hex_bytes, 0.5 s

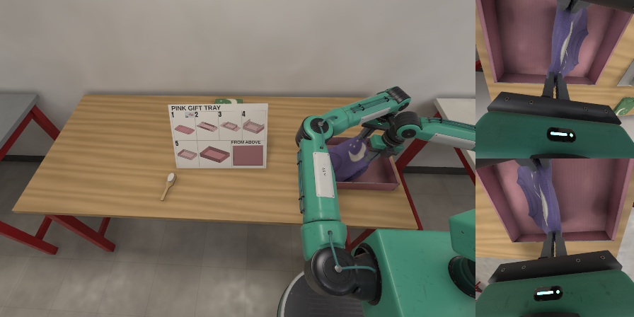R 495 838 578, -22 98 3, 97 22 -5, 5. L 502 837 694, -23 97 -2, -97 -22 5, 6. Base. Camera 1777, -3 81 58, 100 4 0

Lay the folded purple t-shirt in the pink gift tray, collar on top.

7FD9728E7886809800F6C8016938E777B8097FCF5D800800800
